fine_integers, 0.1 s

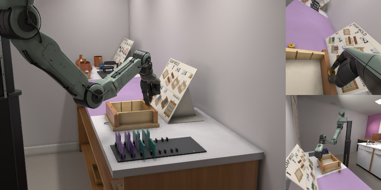R 170 719 102, 0 0 -100, -8 100 0, 11, tips 19 35 149, 21 76 151, 8 54 93, -14 48 82. Base. Camera 984 -833 559, -46 85 -24, 88 48 -1
17018,71914,10239,1195,-31375,-65,1067,1851,3536,14885,2120,7596,15096,800,5432,9275,-1358,4849,8241,0,0,0

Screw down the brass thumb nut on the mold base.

16988,71857,10280,1185,-31381,-44,1178,2138,3291,14884,1991,7844,15096,799,5385,9232,-1356,4852,8169,0,-2,4
